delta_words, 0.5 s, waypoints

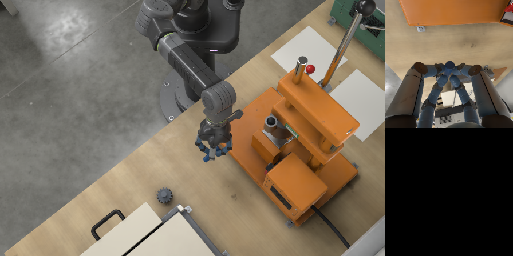R -28 1348 435, -9 95 -30, -11 -31 -94, 18, tips 0 -20 146, 16 3 145, 0 14 143, -14 0 143. Camera 1496, -6 93 36, 100 7 0

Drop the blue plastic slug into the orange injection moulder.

R right 31 up 95 away 20 tipaway 9 cw 19 tipright 29 close 3t500504499i496497498m500500500r499500500
